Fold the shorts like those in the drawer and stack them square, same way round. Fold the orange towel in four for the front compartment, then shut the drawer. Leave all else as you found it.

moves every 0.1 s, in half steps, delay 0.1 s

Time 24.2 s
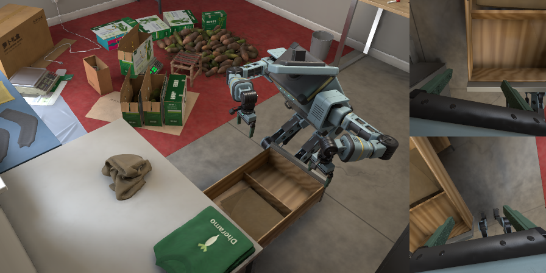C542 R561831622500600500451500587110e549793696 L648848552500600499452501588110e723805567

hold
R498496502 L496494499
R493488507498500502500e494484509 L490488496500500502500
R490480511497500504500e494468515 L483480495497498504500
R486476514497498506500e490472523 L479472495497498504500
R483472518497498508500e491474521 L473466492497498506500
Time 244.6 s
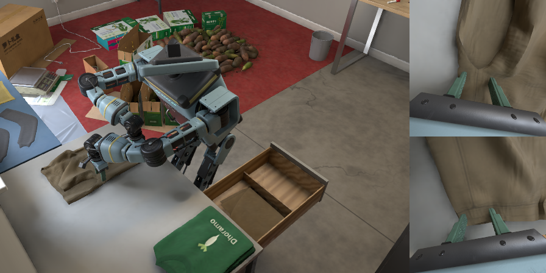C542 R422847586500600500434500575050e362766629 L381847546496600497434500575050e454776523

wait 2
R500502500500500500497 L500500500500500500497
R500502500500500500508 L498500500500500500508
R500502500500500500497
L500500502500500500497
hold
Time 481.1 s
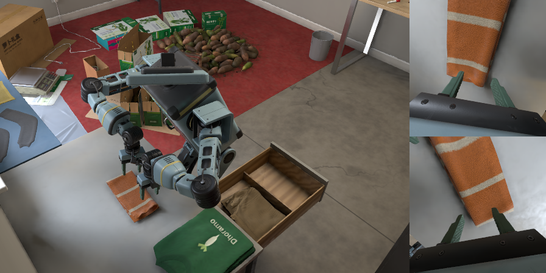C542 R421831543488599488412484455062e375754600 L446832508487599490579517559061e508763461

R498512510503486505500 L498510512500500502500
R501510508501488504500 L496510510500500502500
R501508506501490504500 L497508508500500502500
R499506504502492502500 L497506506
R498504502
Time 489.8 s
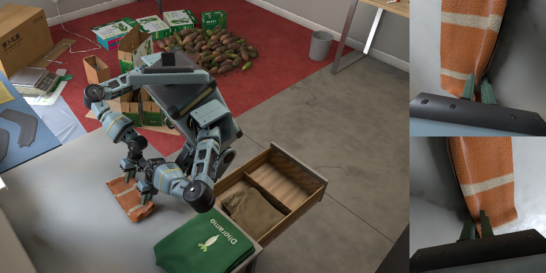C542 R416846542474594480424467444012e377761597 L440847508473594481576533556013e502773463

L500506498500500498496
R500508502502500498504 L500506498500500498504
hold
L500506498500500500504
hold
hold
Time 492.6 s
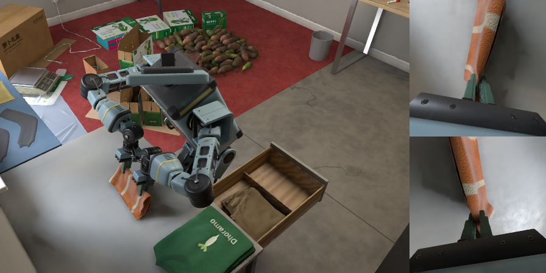C542 R413828541474595481424468444010e375749601 L437828507474595481576532556009e503763462

R489468502 L490468500
R488462502 L488462502500500498500
R485458504500500498500 L485458504500502498500
R482458509 L483460507500502498500
R480460511 L482462511502502498500
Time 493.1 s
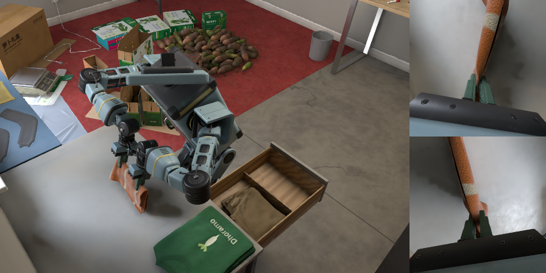C542 R410818542476595482423470444010e373744605 L434818508475595482577531556009e500758462

R479464515502502498500e492474527 L479464515e475472506
R478468521 L477466519500500498500
R476470526 L474472522500500498500
R471474530500502498500 L471474528500502498500
R470478534 L469476531500502498500
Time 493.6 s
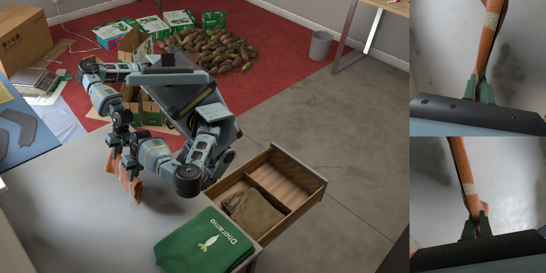C542 R404809547477596483422471444010e370738613 L428810513476596483578529556009e492752464

R468480537502502498500 L468480535500502498500
R467482539502502498500 L468482537500502498500
R469482540 L468482537
R472484536500502500500e491488545 L470484536502502498500
R475484532502502498500 L475486530
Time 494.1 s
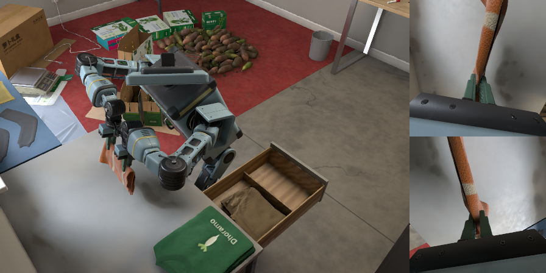C542 R396804557478596484421473445010e365737626 L419804523478596484579527555009e478748469

R477488527502502498500 L478488525
R480490521 L480490521500502500500
R485492518500502500500 L485492516
R490494515 L490494513
R495496507 L495496507
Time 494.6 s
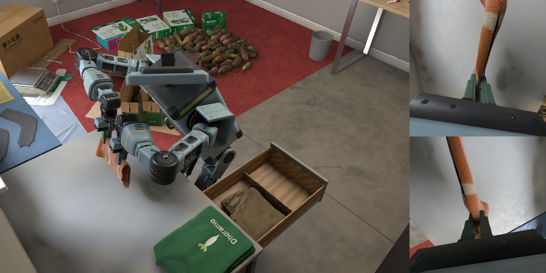C542 R391801563478597485420474446010e363735636 L414802529478596485580527554009e470746474

hold
hold
hold
hold
hold
hold
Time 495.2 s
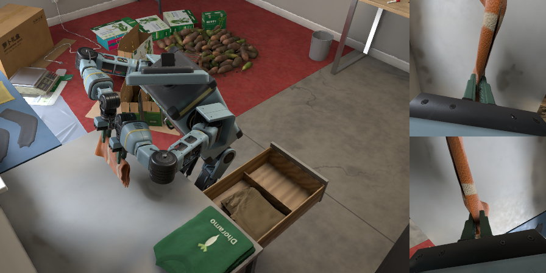C542 R390801564478597486420474446010e363735637 L413801529478596485580527554009e469746474

hold
B496500501
B490499501
B482497502
B473496504
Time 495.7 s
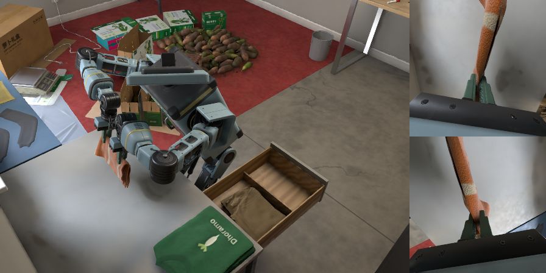C542 R391801564479597486420474446010e364735638 L414801530478596485580526554009e471746476

B465495506
B458494506
B452493507
B446493508
B441492509
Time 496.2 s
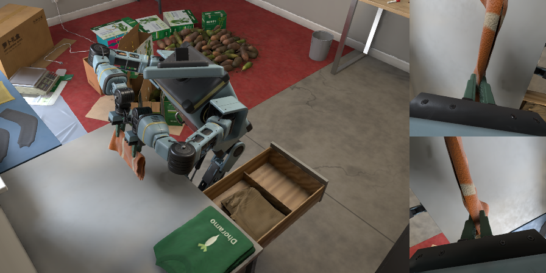C542 R407801576479597485421474445010e378735649 L430801542478596485579526556009e488746488

B437491509
B433490510
B431490510
B429490510
B429490511
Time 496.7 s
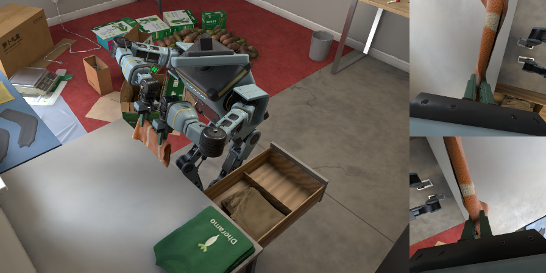C542 R434801596479597484423474442010e402735668 L459801563479596484577527558009e518746512

B430490511
L500500500500500498500 B431490510
Le502490500 B433490509
B437491509
B441492509
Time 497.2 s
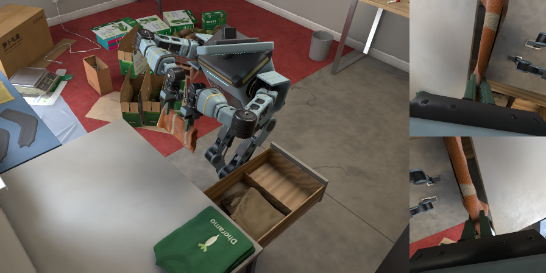C542 R462801620480597484425474439010e428735690 L488801588480597484575526561009e549745539

B446492508
B452493507
B459494506
B466495505
B473496504
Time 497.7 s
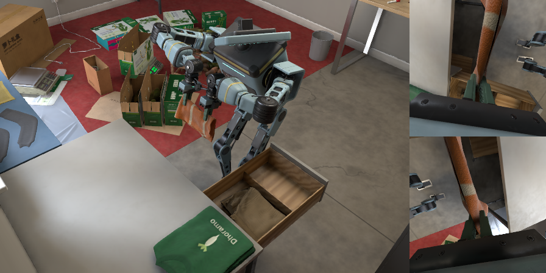C542 R483801638480597483427474437010e447735707 L510801607480597483573526563009e572745559

B482498503
B490499502
B495501501
B491507500
B482515499
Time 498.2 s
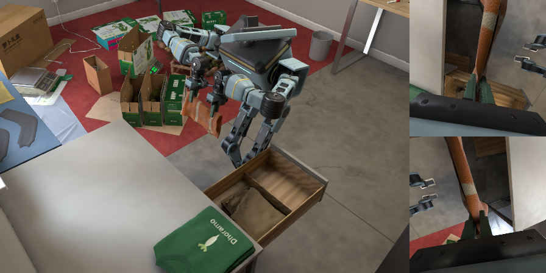C542 R489801644480597483427474436010e453735713 L517801613481597483572526564009e579745566

B471522499
B462528500
B458531500
B457532500
B460530500
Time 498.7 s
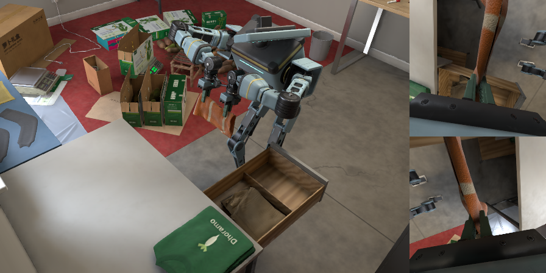C542 R509801645480597483427474437010e472735714 L536801614481597483573526564009e599745567

B465526500
B473520499
B484513499
B494505500
B500502500
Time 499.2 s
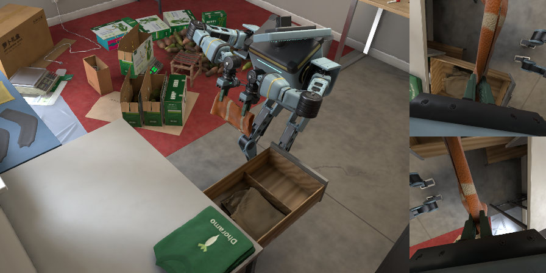C542 R531801647480596483427474437010e493735716 L558801616480596483573526564009e619745569

B501504500
B499509500
B498513500
B497517500
B497520500
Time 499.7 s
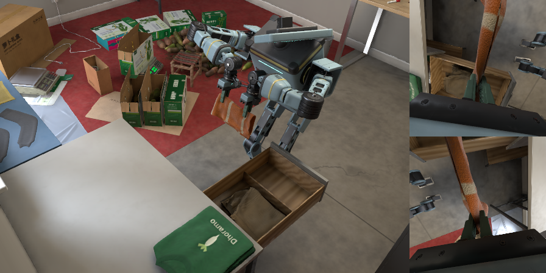C542 R532801645481597483427474437010e496735714 L559801613481597483573526564009e622745566

B497523500
B497526500
B496528500
B496531500
B496533500
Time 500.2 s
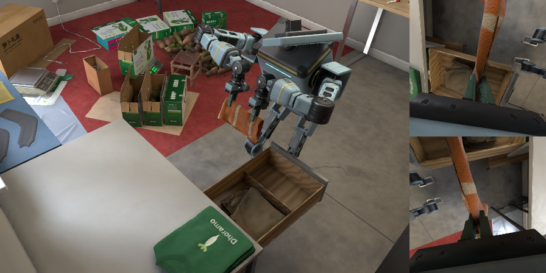C542 R542801636480597483427474437010e505735705 L569801605481597483573526564009e632745558

B496535500
L500500498 B496536500
R500500500 B495538500
B495539500
B495539500
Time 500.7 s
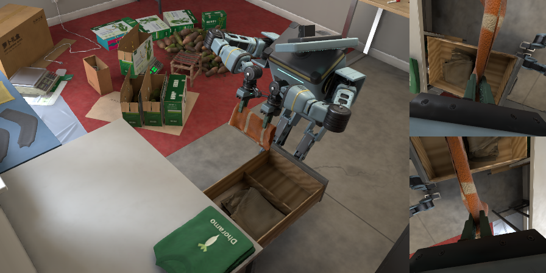C542 R556801623480597483427474437010e519735692 L583801592481597483573526564009e646745545

B495539500
B495539500
B496539500
B496538500
B495537500
